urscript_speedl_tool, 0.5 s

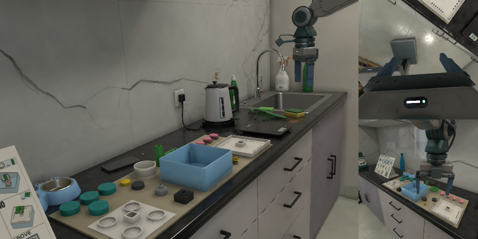R 437 199 1215, 0 100 0, 1 0 100, 110. Base. Camera 506, -2 25 97, 100 7 0

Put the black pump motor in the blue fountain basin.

speedl(in_tool([0.000, 0.001, 0.000, 0.00, 0.00, 0.00]), a=5)
rq_move(0)
set_base([0.167, 0.012, 0.325])
